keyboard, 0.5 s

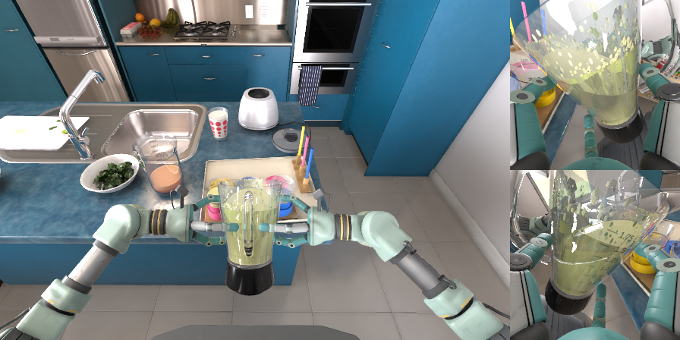R 41 511 353, -97 17 19, 26 71 66, 119, tips 0 -74 146, 53 45 145, -43 39 146. L -63 513 355, 98 17 12, 20 -71 -67, 120, tips 0 76 146, 48 -48 145, -45 -40 146. Base. Head 0 43. Camera 644, 0 69 73, 100 0 0

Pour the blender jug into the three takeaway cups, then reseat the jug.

R> r13 k9 x15 L> r12 s1 k10 x15
